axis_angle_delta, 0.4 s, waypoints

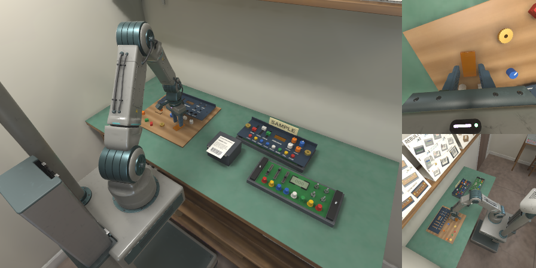R 494 187 45, -1 0 -100, 19 98 0, 38. Base. Camera -137 -483 820, 56 46 -69, 59 -81 -6

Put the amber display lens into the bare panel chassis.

position: 0.1 0.0 -2.3; rotation: -0.18 0.07 0.98 0.6
base: 0.0 0.0 0.0
